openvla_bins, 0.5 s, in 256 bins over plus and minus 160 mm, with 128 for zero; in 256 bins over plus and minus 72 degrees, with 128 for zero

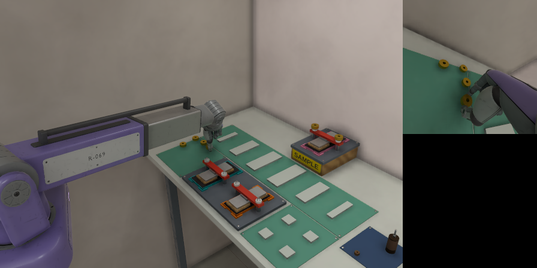R 32 46 1406, 7 86 50, -7 -49 87, 5, tips 14 28 122, 16 64 122, 7 33 76, -8 29 70, -17 30 60. Base. Camera 766, -7 -86 -50

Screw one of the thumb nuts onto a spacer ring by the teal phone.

140 130 50 124 84 102 0 129 128 127 128 128 128 128 128 125 128 128 125 128 129 127 128 128 128
